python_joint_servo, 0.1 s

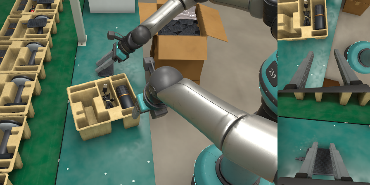R joints 72 56 -102 82 -150 26 69, 589 -319 18, 76 0 -65, 0 -100 0, 30. L joints 116 39 -118 107 -69 50 -13, 424 39 173, 13 -38 -91, -95 -31 -1, 52. Torso joints 164. Camera 466 472 759, -3 -65 -76, -100 5 0
right.servo_j([1.257, 0.984, -1.772, 1.427, -2.610, 0.461, 1.203])
right.gripper.move(0.030)
left.servo_j([2.017, 0.674, -2.061, 1.872, -1.204, 0.877, -0.225])
left.gripper.move(0.052)
torso.move(0.164)

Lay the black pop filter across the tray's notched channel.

right.servo_j([1.285, 0.990, -1.783, 1.442, -2.569, 0.479, 1.176])
